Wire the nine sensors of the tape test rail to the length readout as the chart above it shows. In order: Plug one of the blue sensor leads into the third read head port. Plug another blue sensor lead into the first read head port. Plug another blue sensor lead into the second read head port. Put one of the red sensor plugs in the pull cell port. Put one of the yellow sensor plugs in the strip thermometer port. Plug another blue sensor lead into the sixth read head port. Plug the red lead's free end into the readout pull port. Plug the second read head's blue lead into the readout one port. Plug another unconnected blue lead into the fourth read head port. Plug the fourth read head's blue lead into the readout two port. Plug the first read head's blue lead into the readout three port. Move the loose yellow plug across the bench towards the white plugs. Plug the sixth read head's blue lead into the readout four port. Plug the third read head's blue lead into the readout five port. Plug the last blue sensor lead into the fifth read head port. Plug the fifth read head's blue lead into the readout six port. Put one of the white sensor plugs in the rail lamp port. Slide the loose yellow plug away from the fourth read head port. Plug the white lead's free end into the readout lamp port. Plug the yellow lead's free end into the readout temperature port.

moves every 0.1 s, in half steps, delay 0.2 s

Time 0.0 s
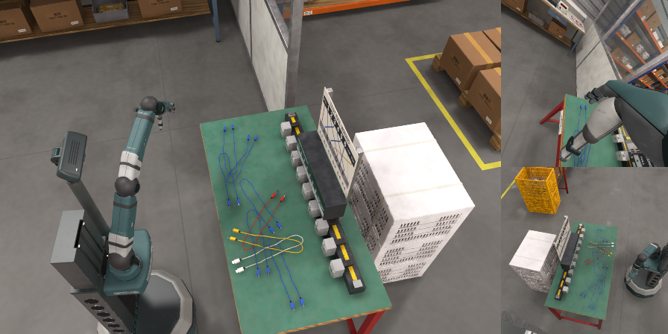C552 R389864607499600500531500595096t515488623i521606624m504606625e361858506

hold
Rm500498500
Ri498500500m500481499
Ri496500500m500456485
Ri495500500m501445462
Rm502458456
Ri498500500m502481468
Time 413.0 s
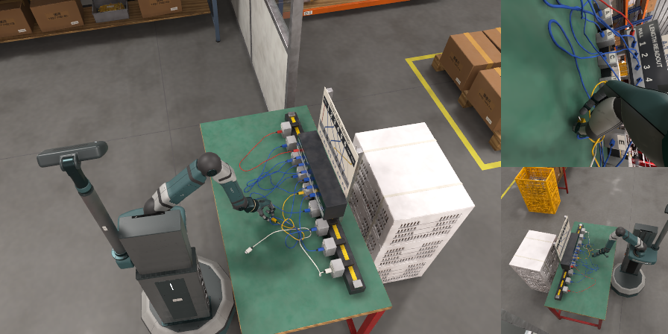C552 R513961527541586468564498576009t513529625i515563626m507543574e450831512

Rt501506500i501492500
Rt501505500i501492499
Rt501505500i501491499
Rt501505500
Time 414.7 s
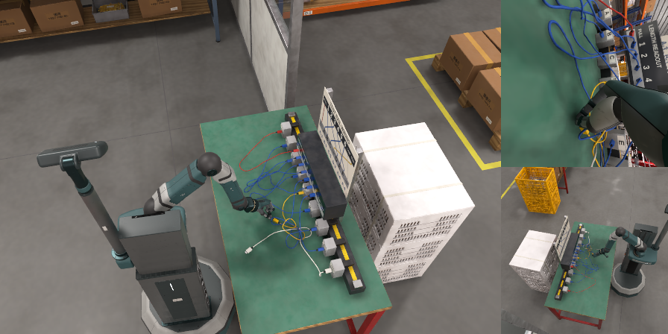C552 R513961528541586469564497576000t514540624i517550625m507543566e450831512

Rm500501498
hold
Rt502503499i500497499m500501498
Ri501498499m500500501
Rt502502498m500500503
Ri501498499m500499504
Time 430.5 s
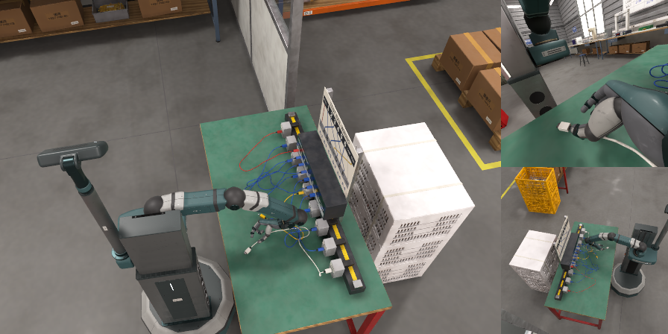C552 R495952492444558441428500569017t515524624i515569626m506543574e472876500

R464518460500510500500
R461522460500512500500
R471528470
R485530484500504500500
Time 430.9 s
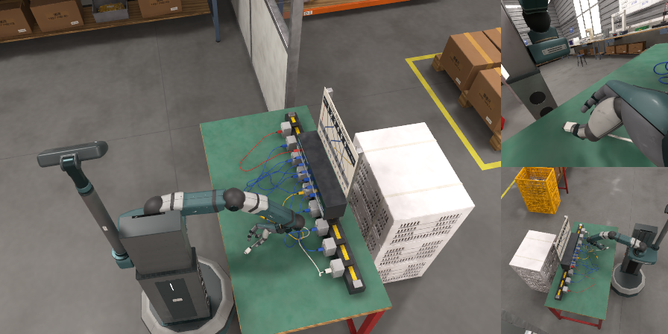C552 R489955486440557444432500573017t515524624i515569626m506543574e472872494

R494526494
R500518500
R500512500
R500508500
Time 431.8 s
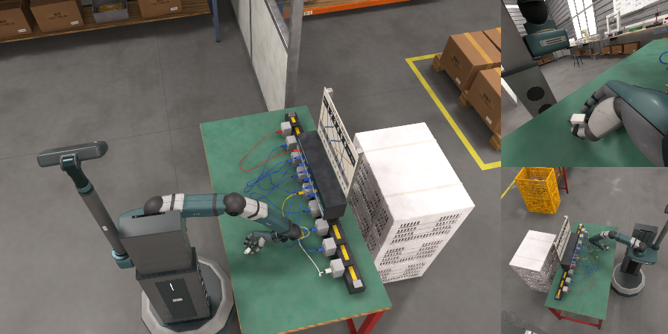C552 R486962483438557446434500575017t516525624i515569626m506543574e472876492

hold
Rt499505500i500494500
hold
Rt499505500i500494500
Rt499505500i500493500
Ri500493500
Rt499505500i500493500
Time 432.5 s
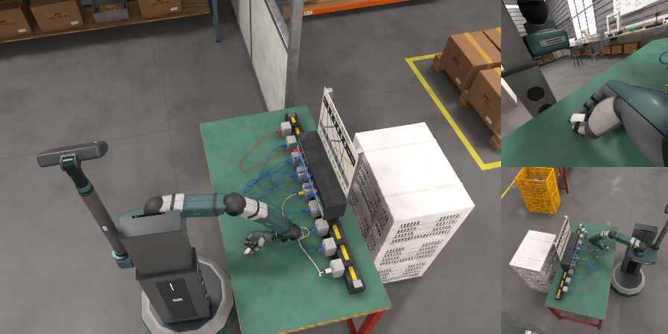C552 R486962483438557446434500575008t516530625i516562626m506543574e472876492

Rt500504499i501494498
Rt500512496i502487495m500500498
Rt501519493i503480492m500500497
Rt501522492i503479491m500500497
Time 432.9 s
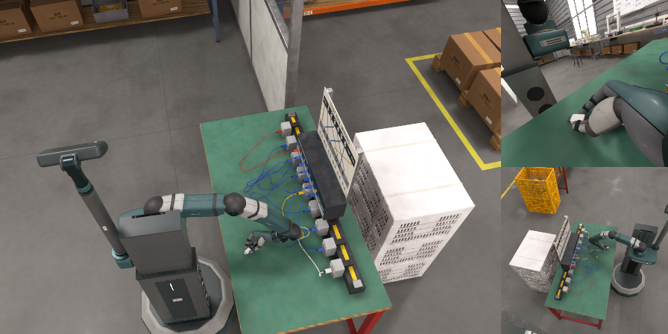C552 R486962483438557446434500575006t516531625i516559626m506544574e472876492

Rt501522492m500500497
Rm500500497
Rm500500497
Rm500500497
hold
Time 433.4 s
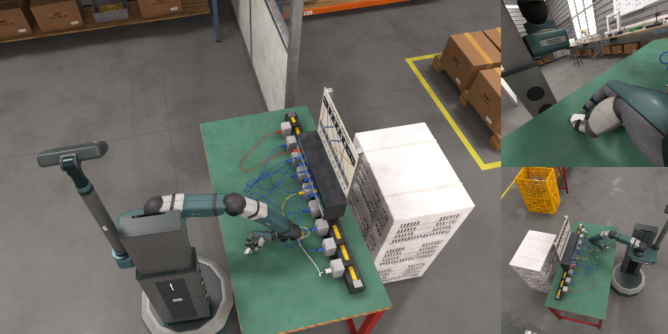C552 R486962483438557446434500575004t516532624i516559625m507544569e472876492

R500486500m500500497
R500458500
R503428500493504496500t501518494i504482493m500500497
R507408499482510487500t500512496i502488496m500500497
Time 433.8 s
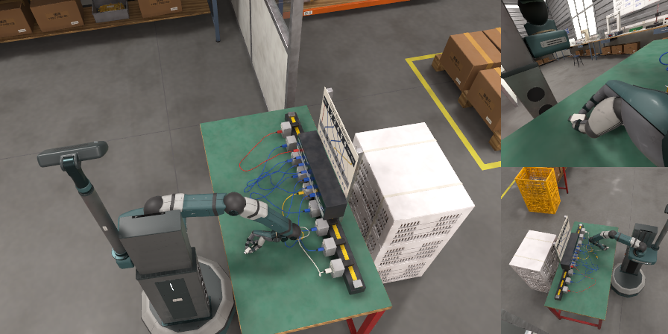C552 R486958483438557446434500575004t516532624i516559625m507544566e472872492

R511412497469520477500t500510497i502490497m500501498
R514438497460528469500t500512496i500488496
R517462498455536465500t501515495i502486495
R518476496455540465500t502517495i503484494
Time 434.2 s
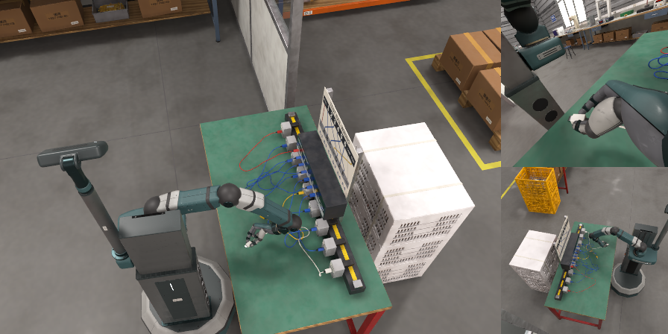C552 R489942483440556442446525580006t515531624i516559626m507545563e467854492

R517482495460544464500t502519494i503482493
R517486495463546464500t502521493i503480492
R518486496465548464500i503479491
R518486496468550464500
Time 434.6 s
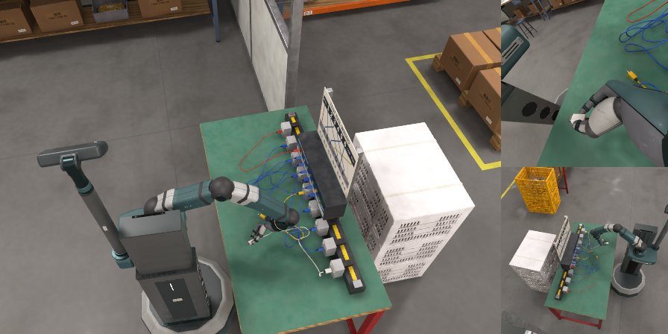C552 R492938482437555445483560578005t515532624i516559626m507545563e460842491

R519486493471552464500
R517488492475554463500
R517488492478554463500
R516488493481556463500
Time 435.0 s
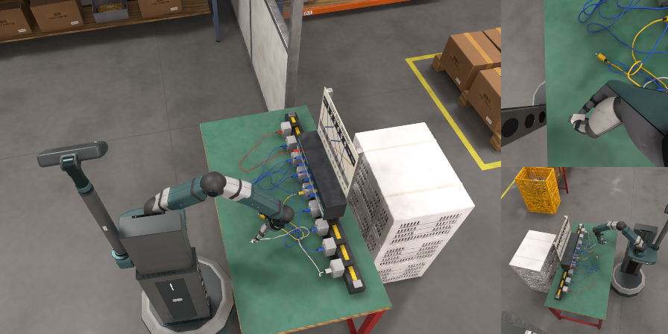C552 R497935482434563459534574558005t515532624i516559625m507545563e453832490

R514488492484556463500
R514488492487558463500
R514486492491558462500
R514488495494558462500
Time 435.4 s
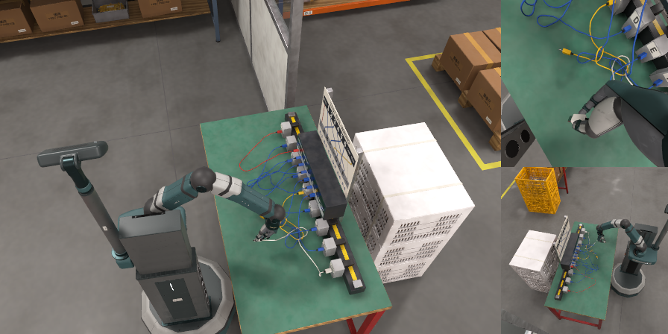C552 R500933481438575476567566533005t515532624i516559625m507545563e443823488

R511488495498558463500
R511488495502558462500
R510488493504556460500
R510488493508554459500
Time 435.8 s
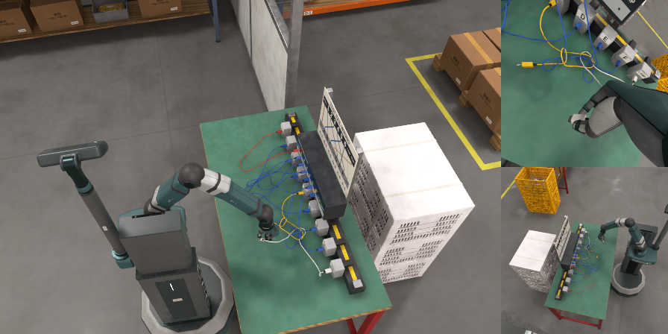C552 R503931481456590499590544497005t515532624i516559625m507545563e433815488

R510490493511554459500t503522492
R510492493515554458500t503519494i503482494
R509492495518552458500t503520493i504480492
R509492495521550455500t503522492
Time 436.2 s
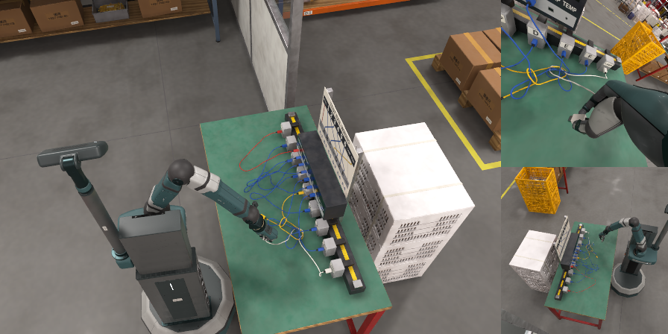C552 R507929480492597521590516459005t516532624i516559626m507545563e425811488

R509494495525548454500t502519493i502480492
R509494495528546454500t503521493i499478491
R509494495531542454500
R510494496532538453500t505521493i502479491
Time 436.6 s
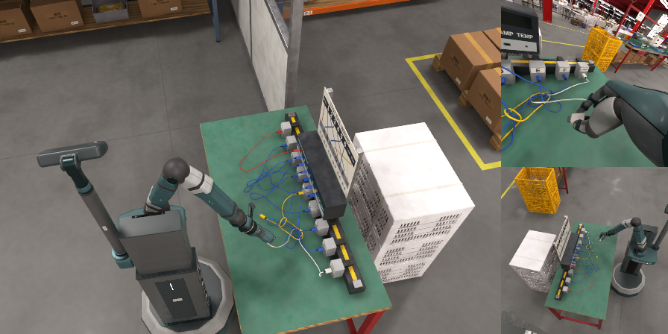C552 R510928480527590534576502435005t515532624i518559626m507545563e422809488

R510496496532532455500
R507498496529526461500
R507498496523520469500
R506498497517512478500
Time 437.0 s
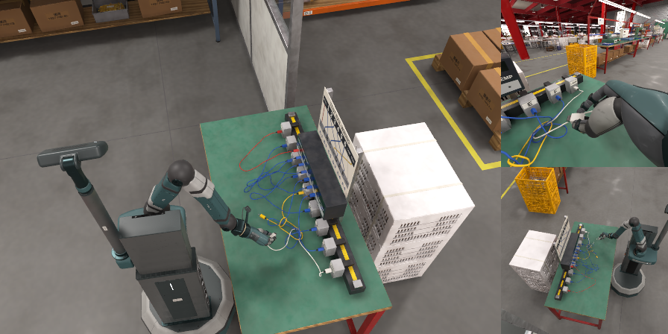C552 R514926480563565542556499417005t516532624i522559626m507545563e428813487

R503498500510506487500t504519494i497481492m500500499
R500500500504504493500t504512496i496487495
R500500500502502496500t504510497i497490496
Rt502511497i501492498
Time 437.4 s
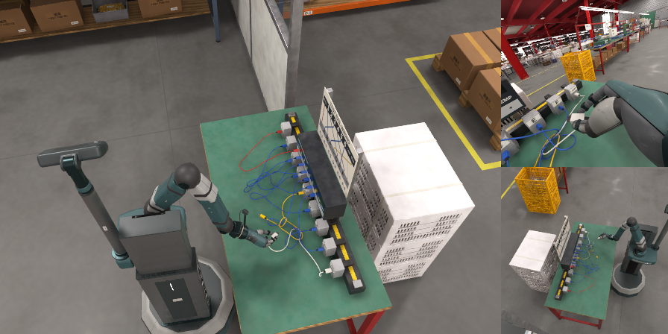C552 R514925480571556543552500415006t519531625i516559626m507545562e432815486

Rt500511497
Ri501491497
hold
hold
